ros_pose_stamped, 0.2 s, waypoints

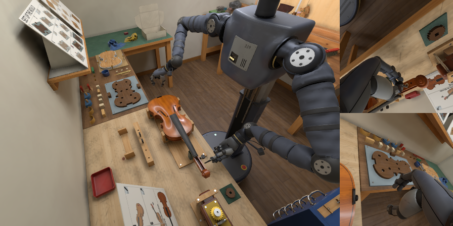R 388 -395 943, 13 -11 -99, 77 -62 17, 41, tips 15 19 125, 24 75 126, 7 75 125, -10 40 66, -21 39 60. L 363 220 884, 100 -2 0, 0 9 100, 3, tips 15 -36 124, 24 -53 126, 7 -54 125, -10 -43 56, -22 -42 51. Base. Camera 679 466 1610, -27 -63 -73, -89 44 -6
right_pose: {position: {x: 0.3881, y: -0.3950, z: 0.9427}, orientation: {x: 0.899, y: 0.429, z: 0.033, w: 0.078}}
right_gripper: {position: 0.0413}
right_thumb: {thumb_x: 0.0151, thumb_y: 0.0185, thumb_z: 0.1248}
right_index: {index_x: 0.0236, index_y: 0.0748, index_z: 0.1255}
right_middle: {middle_x: 0.0065, middle_y: 0.0748, middle_z: 0.1253}
right_ring: {ring_x: -0.0098, ring_y: 0.0402, ring_z: 0.0659}
right_little: {little_x: -0.0215, little_y: 0.0389, little_z: 0.0597}
left_pose: {position: {x: 0.3631, y: 0.2201, z: 0.8839}, orientation: {x: 0.481, y: 0.516, z: 0.473, w: 0.527}}
left_gripper: {position: 0.0025}
left_thumb: {thumb_x: 0.0153, thumb_y: -0.0362, thumb_z: 0.1242}
left_index: {index_x: 0.0244, index_y: -0.0534, index_z: 0.1258}
left_middle: {middle_x: 0.0066, middle_y: -0.0541, middle_z: 0.1250}
left_ring: {ring_x: -0.0098, ring_y: -0.0431, ring_z: 0.0560}
left_little: {little_x: -0.0217, little_y: -0.0416, little_z: 0.0506}
base: {forward: 0.0000, left: 0.0000, turn_left: 0.000}

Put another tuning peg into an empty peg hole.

right_pose: {position: {x: 0.3881, y: -0.3951, z: 0.9428}, orientation: {x: 0.900, y: 0.429, z: 0.033, w: 0.079}}
right_gripper: {position: 0.0409}
right_thumb: {thumb_x: 0.0151, thumb_y: 0.0182, thumb_z: 0.1248}
right_index: {index_x: 0.0244, index_y: 0.0748, index_z: 0.1255}
right_middle: {middle_x: 0.0066, middle_y: 0.0747, middle_z: 0.1253}
right_ring: {ring_x: -0.0099, ring_y: 0.0403, ring_z: 0.0659}
right_little: {little_x: -0.0213, little_y: 0.0389, little_z: 0.0598}
left_pose: {position: {x: 0.3642, y: 0.2193, z: 0.8750}, orientation: {x: 0.495, y: 0.504, z: 0.475, w: 0.525}}
left_gripper: {position: 0.0000}
left_thumb: {thumb_x: 0.0189, thumb_y: -0.0581, thumb_z: 0.1159}
left_index: {index_x: 0.0211, index_y: -0.0418, index_z: 0.1211}
left_middle: {middle_x: 0.0054, middle_y: -0.0436, middle_z: 0.1194}
left_ring: {ring_x: -0.0100, ring_y: -0.0430, ring_z: 0.0558}
left_little: {little_x: -0.0210, little_y: -0.0408, little_z: 0.0512}
